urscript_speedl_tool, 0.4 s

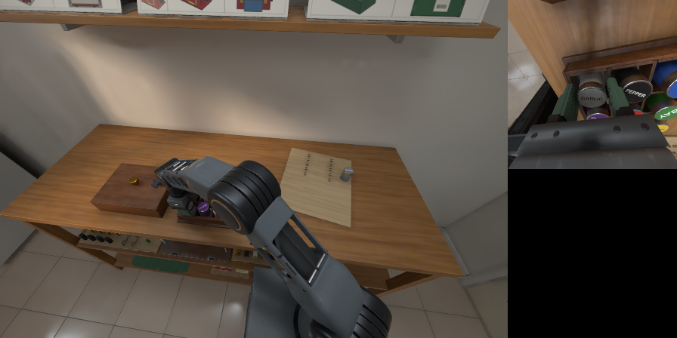R -246 624 369, 0 100 0, 12 0 99, 48. Base. Camera 1569, 0 75 66, 100 0 0

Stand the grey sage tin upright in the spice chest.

speedl(in_tool([-0.072, 0.027, -0.129, 0.01, 0.01, 0.02]), a=5)
rq_move(100)
set_base([0.000, 0.000, 0.000])
